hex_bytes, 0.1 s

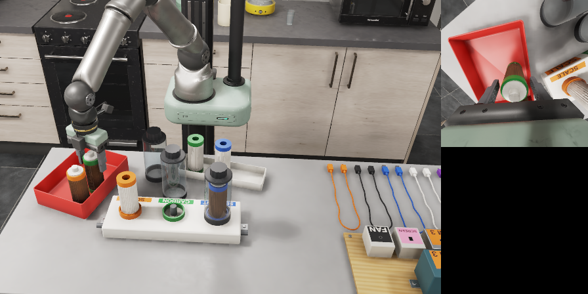R -353 806 1007, 0 100 0, 88 0 -47, 66. Base. Camera 911, 1 59 81, 100 -2 0

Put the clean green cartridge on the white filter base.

8018007D980080081C656800800800
